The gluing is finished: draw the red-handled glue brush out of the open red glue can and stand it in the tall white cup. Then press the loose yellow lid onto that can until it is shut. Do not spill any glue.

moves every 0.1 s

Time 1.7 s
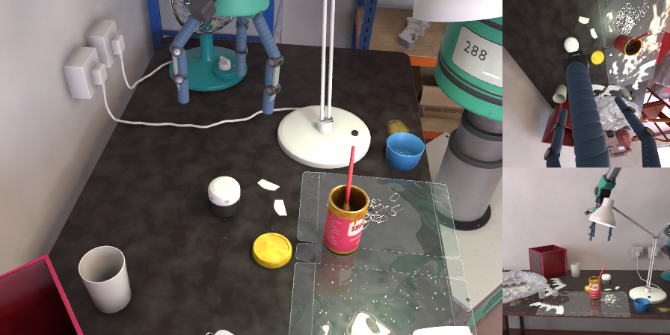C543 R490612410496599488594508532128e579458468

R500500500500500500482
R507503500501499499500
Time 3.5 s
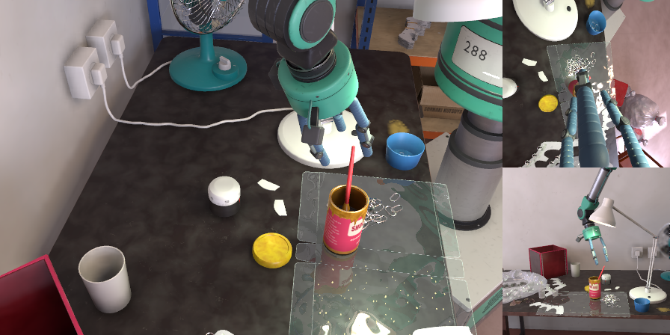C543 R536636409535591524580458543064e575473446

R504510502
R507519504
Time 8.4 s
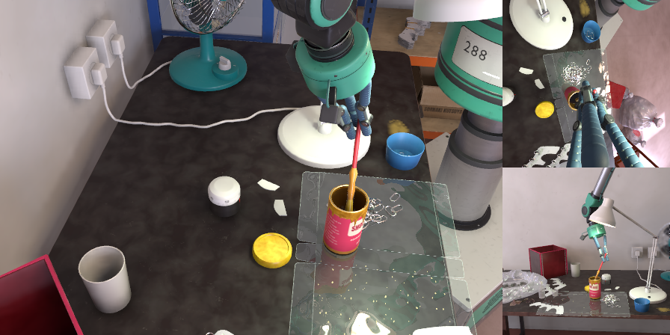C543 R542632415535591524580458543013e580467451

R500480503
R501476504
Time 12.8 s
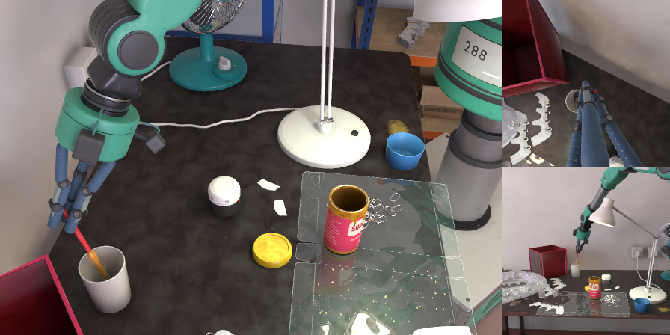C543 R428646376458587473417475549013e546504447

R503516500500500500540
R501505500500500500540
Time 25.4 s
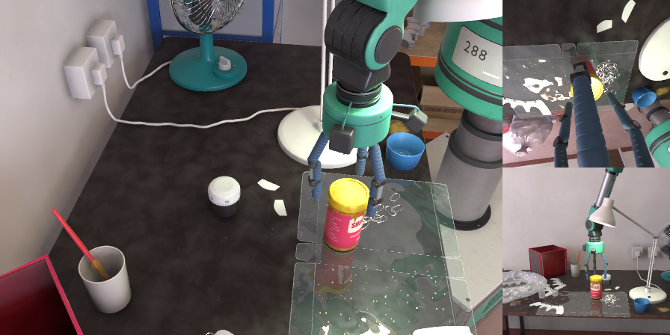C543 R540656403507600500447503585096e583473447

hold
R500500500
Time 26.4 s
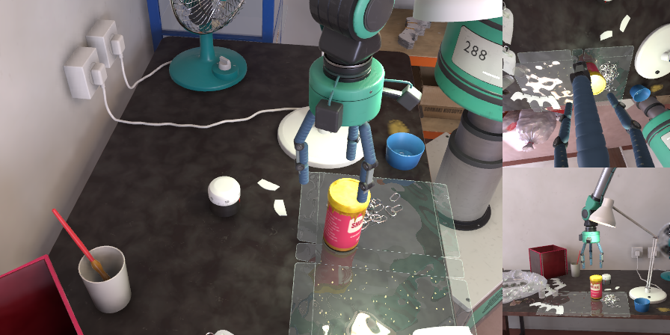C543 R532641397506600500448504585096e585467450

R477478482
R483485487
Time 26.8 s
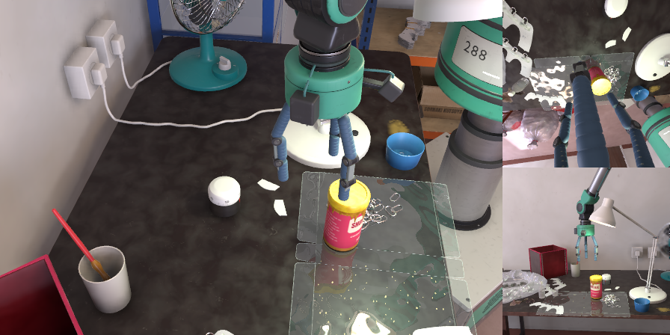C543 R524634391507600500448503585096e584467449

hold
hold
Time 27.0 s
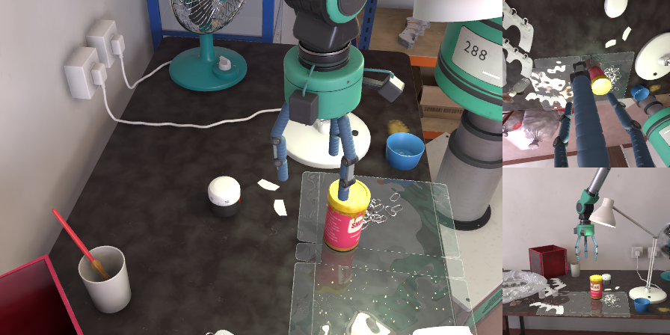C543 R524634391507600500448503586096e584467449

hold
hold
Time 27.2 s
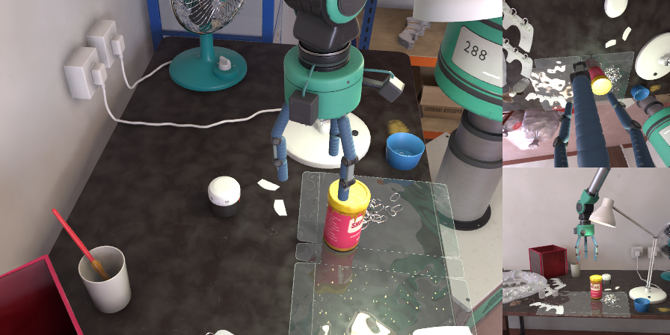C543 R524634391507600500448503586096e584467449

hold
hold
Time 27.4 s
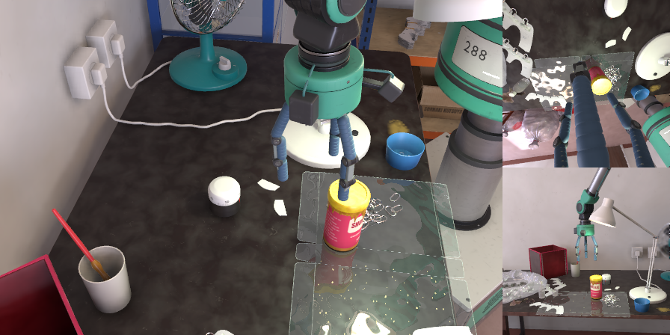C543 R524634391507600500448503586096e584467449

hold
hold
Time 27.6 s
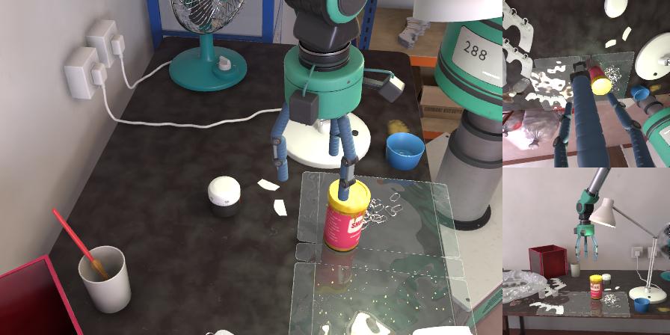C543 R524634391507600500448503586096e584467449

hold
hold
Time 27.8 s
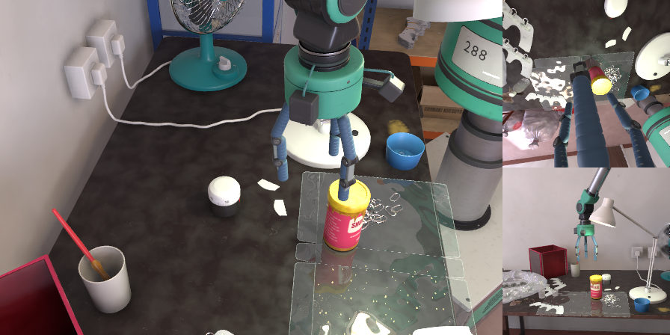C543 R524634391507600500448503586096e584467449

hold
hold
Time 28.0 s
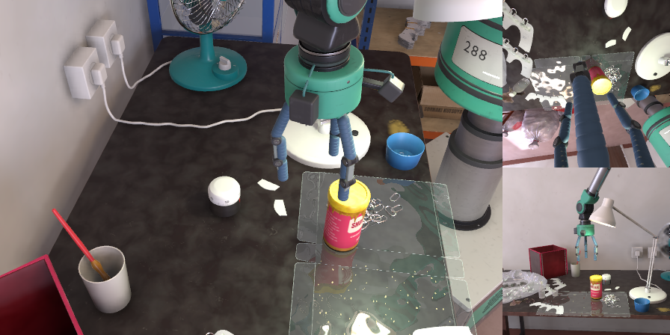C543 R524634391507600500448503586096e584467449

hold
hold
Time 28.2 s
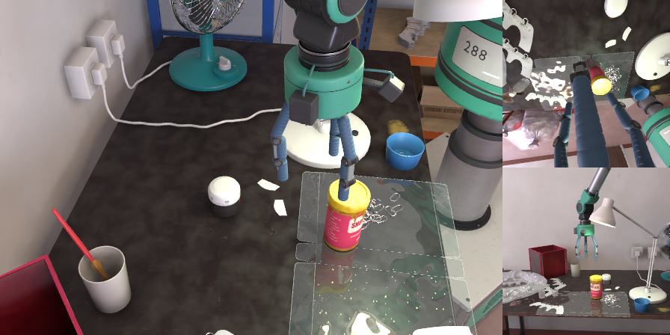C543 R524634391507600500448503586096e584467449

done
